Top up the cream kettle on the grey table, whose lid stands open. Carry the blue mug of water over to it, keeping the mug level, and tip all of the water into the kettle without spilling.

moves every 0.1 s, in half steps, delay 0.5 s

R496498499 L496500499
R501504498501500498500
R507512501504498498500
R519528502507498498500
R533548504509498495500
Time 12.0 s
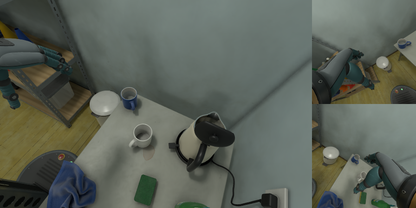C557 R440570305500600500545500589096t515488623i521606624m504606625r487607622l472604602e426567235 L386552346500600500455500411096t515512623i521394624m504394625r487393622l472396602e319540334

R536552506509496492500
R531546510508496491500
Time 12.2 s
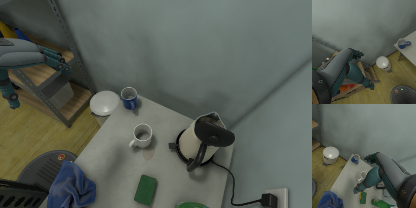C557 R440570305500600500545500589096t515488623i521606624m504606625r487607622l472604602e426567235 L386552346500600500455500411096t515512623i521394624m504394625r487393622l472396602e319540334

R525542510506498492500
R522542511506498492500e525560510
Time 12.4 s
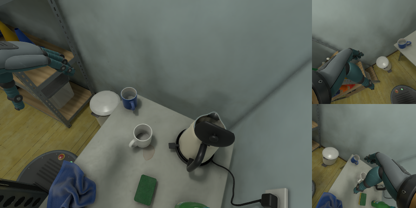C557 R442572305501600502544498590096t515488623i521606624m504606625r487607622l472604602e427569235 L386552346500600500455500411096t515512623i521394624m504394625r487393622l472396602e319540334

R526546516506498489500e499536486
R532556524506498487500e474508466
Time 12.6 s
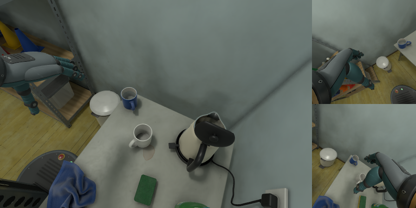C557 R447580306504600507543492590096t515488623i521606624m504606625r487607622l472604602e434580234 L386552346500600500455500411096t515512623i521394624m504394625r487393622l472396602e319540334

R538568529503500484500e469500462
R540578543498502480500e490502487
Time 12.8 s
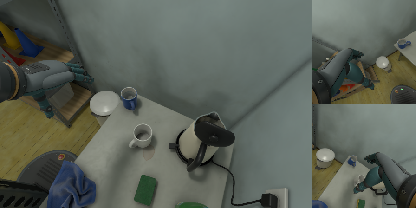C557 R451585308506599510542489590096t515488623i521606624m504606625r487607622l472604602e438587236 L386552346500600500455500411096t515512623i521394624m504394625r487393622l472396602e319540334

R539586563495504475500e516504518
R534586579486506470500e548522555
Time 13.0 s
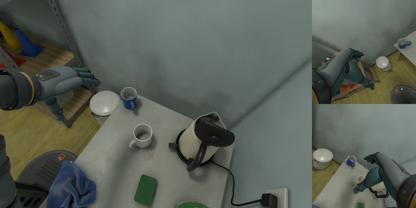C557 R453589309509599512540486590096t515488623i521606624m504606625r487607622l472604602e439591236 L386552346500600500455500411096t515512623i521394624m504394625r487393622l472396602e319540334

R523576586480510468500e571548599
R513566585478512470500e572574631
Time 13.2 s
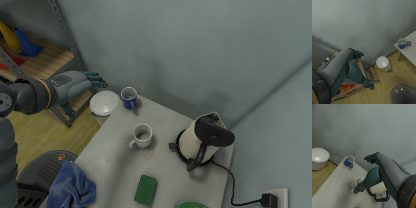C557 R459597313516598513539481590096t515488623i521606624m504606625r487607622l472604602e435592231 L386552346500600500455500411096t515512623i521394624m504394625r487393622l472396602e319540334

R504552581477514471500e553576644
R498544578474516471500e531558649
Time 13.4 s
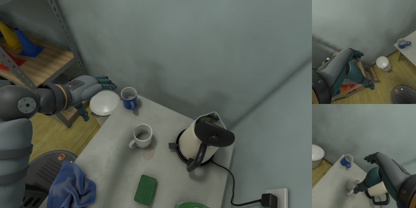C557 R463604318522597512539480590096t515488623i521606624m504606625r487607622l472604602e435592231 L386552346500600500455500411096t515512623i521394624m504394625r487393622l472396602e319540334

R493540585471520469500e510546658
R491544590467522468500e489538662
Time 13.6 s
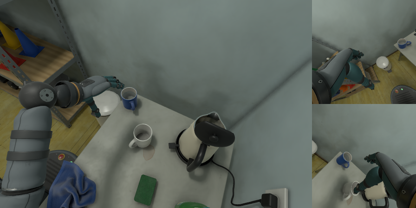C557 R468616329536593502539482590096t515488623i521606624m504606625r487607622l472604602e445597244 L386552346500600500455500411096t515512623i521394624m504394625r487393622l472396602e319540334

R489546592467522468500
R489544586465522467500
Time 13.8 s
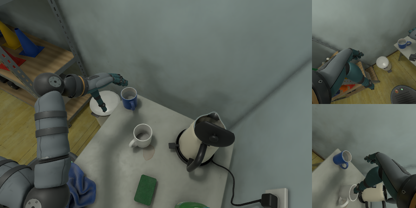C557 R469622338546588492542486590096t515488623i521606624m504606625r487607622l472604602e451606259 L386552346500600500455500411096t515512623i521394624m504394625r487393622l472396602e319540334

R491544578468522469500
R493542569473522473500
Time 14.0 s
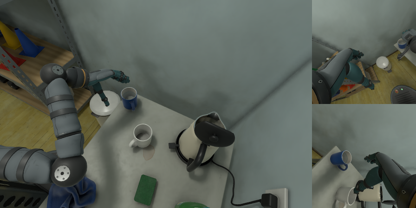C557 R469625345553583483545489589096t515488623i521606624m504606625r487607622l472604602e452609268 L386552346500600500455500411096t515512623i521394624m504394625r487393622l472396602e319540334

R497538554478518477500
R498534540482514480500
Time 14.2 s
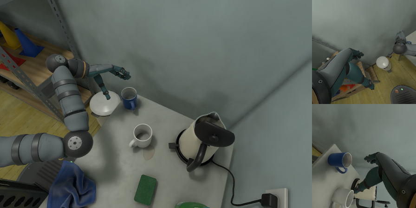C557 R468631357562570465553496585096t515488623i521606624m504606625r487607622l472604602e449614294 L386552346500600500455500411096t515512623i521394624m504394625r487393622l472396602e319540334

R501526524487510487500
R500516513494506492500
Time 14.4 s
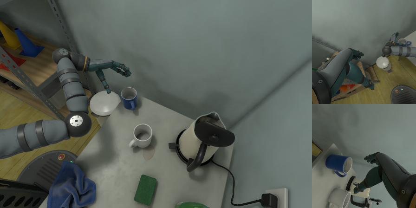C557 R467634364565560454558499581096t515488623i521606624m504606625r487607622l472604602e446615301 L386552346500600500455500411096t515512623i521394624m504394625r487393622l472396602e319540334

R499508504
R497504500500500500500
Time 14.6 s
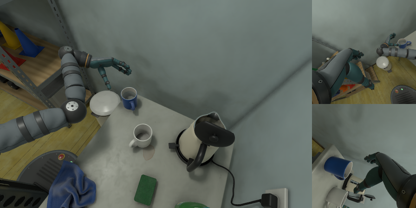C557 R467638372567546441566500575096t515488623i521606624m504606625r487607622l472604602e435616318 L386552346500600500455500411096t515512623i521394624m504394625r487393622l472396602e319540334

hold
hold
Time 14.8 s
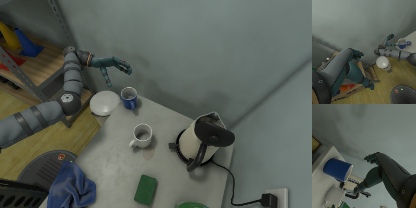C557 R467641375566539436569500572096t515488623i521606624m504606625r487607622l472604602e430617323 L386552346500600500455500411096t515512623i521394624m504394625r487393622l472396602e319540333

hold
hold
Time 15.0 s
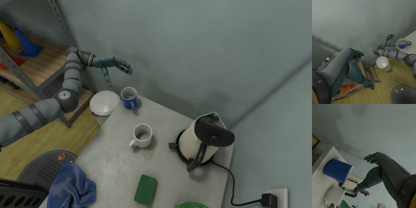C557 R467641376566537435570500571096t515488623i521606624m504606625r487607622l472604602e429618324 L386552346500600500455500411096t515512623i521394624m504394625r487393622l472396602e319540333

R497498497
R495498496
R495498496
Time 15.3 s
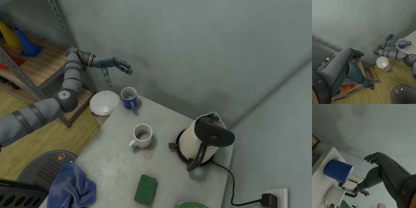C557 R467642376566537435570500572096t515488623i521606624m504606625r487607622l472604602e428618324 L386552346500600500455500411096t515512623i521394624m504394625r487393622l472396602e319540334

hold
R497498497
hold
R497502497
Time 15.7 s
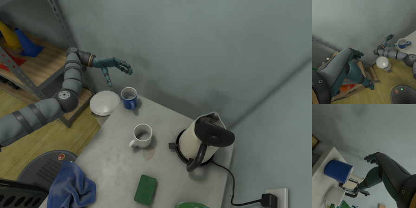C557 R467642376566537435570500572096t515488623i521606624m504606625r487607622l472604602e429618324 L386552346500600500455500411096t515512623i521394624m504394625r487393622l472396602e319540334

R498510496
R502522491500502500500
R504540485500504500500
R509552479
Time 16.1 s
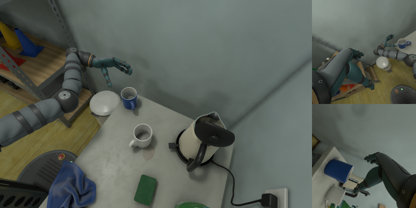C557 R467642376566537435570500572096t515488623i521606624m504606625r487607622l472604602e429618324 L386552346500600500455500411096t515512623i521394624m504394625r487393622l472396602e319540334

R514558473500502500500
R518556471500504500500
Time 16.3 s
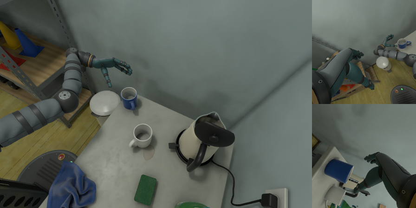C557 R467642376566538435570500572096t515488623i521606624m504606625r487607622l472604602e429618324 L386552346500600500455500411096t515512623i521394624m504394625r487393622l472396602e319540334

R520546470
R521534471
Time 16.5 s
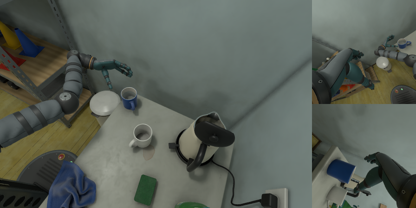C557 R468647374565538434571500570096t515488623i521606624m504606625r487607622l472604602e429621323 L386552346500600500455500411096t515512623i521394624m504394625r487393622l472396602e319540334

R519522474
R515514479t500503501i500497501m500496500r500496500l500498501e511500486
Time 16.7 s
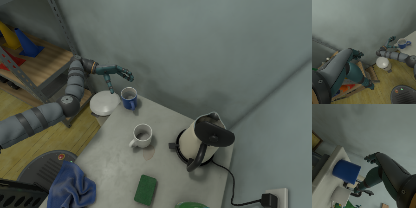C557 R470654371565537434572500570096t515488623i521606624m504606625r487607622l472604602e430624321 L386552346500600500455500411096t515512623i521394624m504394625r487393622l472396602e319540334

R510508485t500508502i500496501m500498500
R505502491t500501500i500499500r500499500l501500500
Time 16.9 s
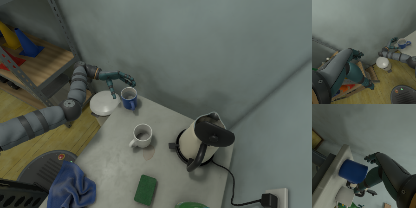C557 R472660368564537433573500569096t515488623i521606624m504606625r487607622l472604602e431627319 L386552346500600500455500411096t515512623i521394624m504394625r487393622l472396602e319540334

Rt500501500i500499500m500499500r500499500l500499501
Rt500498500
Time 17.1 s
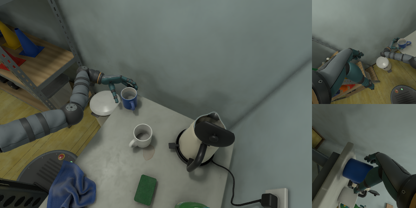C557 R475663365564537433572500569096t515488623i521606624m504606625r487607622l472604602e432628316 L386552346500600500455500411096t515512623i521394624m504394625r487393622l472396602e319540334

Rr500499500l500499501
Rm500499500
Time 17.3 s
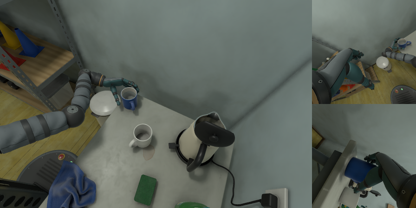C557 R476664363564537433572500569096t515491624i521603625m504604625r488603622l472603603e434628314 L386552346500600500455500411096t515512623i521394624m504394625r487393622l472396602e319540334

hold
Rt500502500i500498500m500498500r500499500l500498501
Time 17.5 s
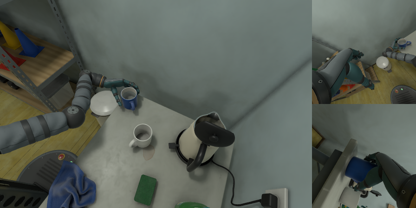C557 R477664363564537433572500569096t515492624i521603625m504604625r488604622l472603603e434628314 L386552346500600500455500411096t515512623i521394624m504394625r487393622l472396602e319540334

Rt500506500i500494500m500495500r500495500l500496502
Ri500494500m500495500l500496502
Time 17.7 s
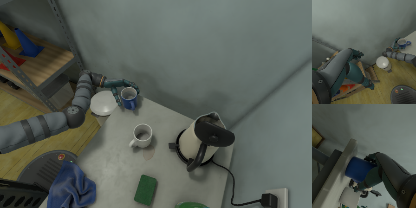C557 R477664363564537433572500569096t515491624i521602625m504603625r488603622l472602604e434628314 L386552346500600500455500411096t515512623i521394624m504394625r487393622l472396602e319540334

Rt500505500i500495500m500495500r500495500l500495502
Rt500505500i500494500m500495500r500495500l500496502
Rt500506500i500499500m500495500r500495500
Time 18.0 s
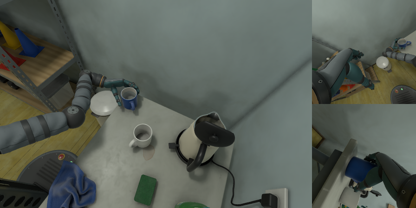C557 R477664363564537433572500569095t515492624i521601625m504602625r488602622l473600605e434628314 L386552346500600500455500411096t515512623i521394624m504394625r487393622l472396602e319540334

Rt500506500m500495500r500495500l500503499
Rt500506500m500499500r500495500
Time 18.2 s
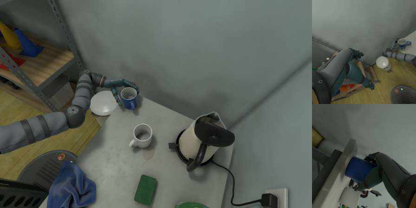C557 R477664363564537433572500569086t515497624i521596625m504598625r488599622l473597606e434628314 L386552346500600500455500411096t515512623i521394624m504394625r487393622l472396602e319540334

Rt500505500r500501500
Rt500513500i500492501m500496500r500498500l500499500
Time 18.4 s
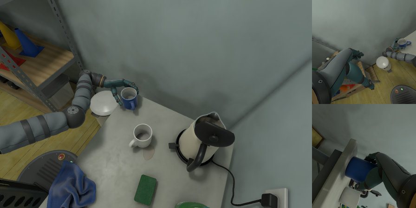C557 R477664363564537433572500569081t515499624i521594625m504596625r488596622l472594607e434628314 L386552346500600500455500411096t515512623i521394624m504394625r487393622l472396602e319540334

Rt501530497i500482501m500490500r500496500
Rt503545490i499474499m500485499r500492500
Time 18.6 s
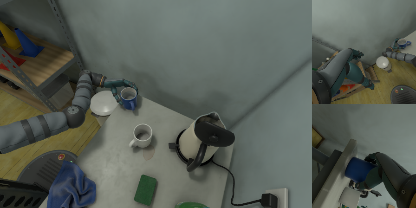C557 R477664363564537433572500569076t515503624i521594625m504594625r488594622l472594608e434628314 L386552346500600500455500411096t515512623i521394624m504394625r487393622l472396602e319540334

Rt503545490m500485499r500492500l500495502
Rt503546489i499473498m500483498r501491500l500491503
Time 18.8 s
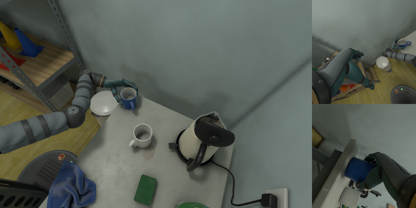C557 R477664363564537433572500569075t515504624i521595625m504594625r488593621l472596606e434628314 L386552346500600500455500411096t515512623i521394624m504394625r487393622l472396602e319540334

hold
Rl501494502
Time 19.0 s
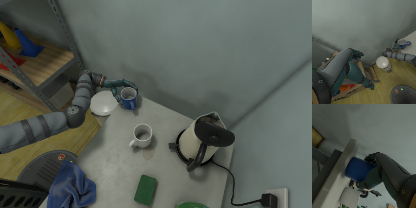C557 R477664363564538433572501569072t515506624i521593625m504594625r488594621l473595607e434628314 L386552346500600500455500411096t515512623i521394624m504394625r487393622l472396602e319540334

Rt502547488l501496501
hold
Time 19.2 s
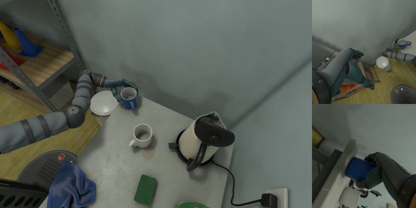C557 R477664363564538433572501569070t516508624i521592625m504593625r487593621l472594607e434628314 L386552346500600500455500411096t515512623i521394624m504394625r487393622l472396602e319540334

R497494497
R497486497
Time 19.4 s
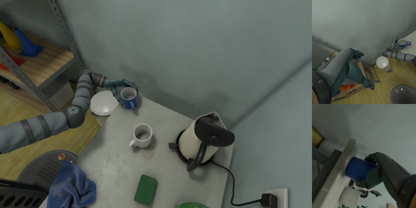C557 R477664363564537433572501569070t516507625i520592625m504593625r487592621l472591608e434628314 L386552346500600500455500411096t515512623i521394624m504394625r487393622l472396602e319540334

R500470497501498498500
R504450495501496498500
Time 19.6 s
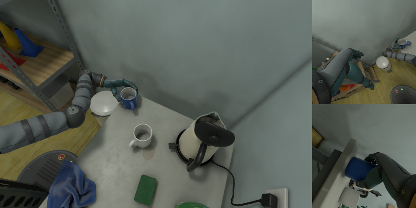C557 R477664363564537433572501569070t516507625i520592625m504592625r487592621l472591609e434628314 L386552346500600500455500411096t515512623i521394624m504394625r487393622l472396602e319540334

R509432492501494498500t497547488r500492500l501498501
R516422487501492498500
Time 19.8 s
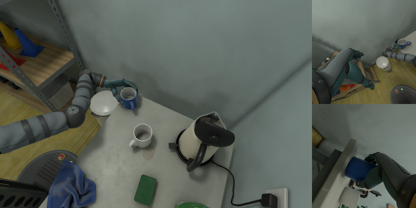C557 R477664363564538433572501569070t517507625i520592625m504592625r487592621l472591608e434628314 L386552346500600500455500411096t515512623i521394624m504394625r487393622l472396602e319540334

R529416480498488499500t496547487i500473498
R540412473498486499500t495547487r501493500l501500500
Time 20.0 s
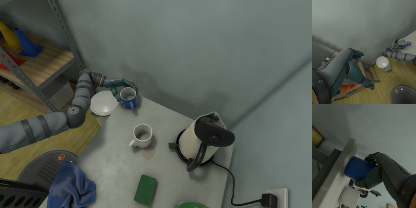C557 R477661363564538433572501570070t520507625i521592625m504592625r488591621l472590609e435627313 L386552346500600500455500411096t515512623i521394624m504394625r487393622l472396602e319540334

R548414470500486500500
R553418466500486500500e530460447
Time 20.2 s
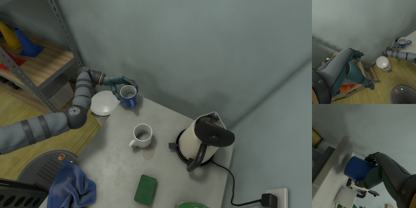C557 R478655362566538435570500571070t520507625i521592625m504592625r487591622l472590609e438624311 L386552346500600500455500411096t515512623i521394624m504394625r487393622l472396602e319540334

R559424463500486500500e527460442
R564430459501486498500e522464438
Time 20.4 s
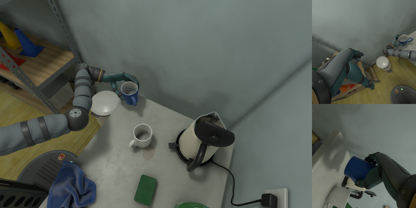C557 R480648361568538437568500573069t519507625i521592625m504592625r487591622l472590609e440622309 L386552346500600500455500411096t515512623i521394624m504394625r487393622l472396602e319540334

R568436458501486498500
R569440456498488499500
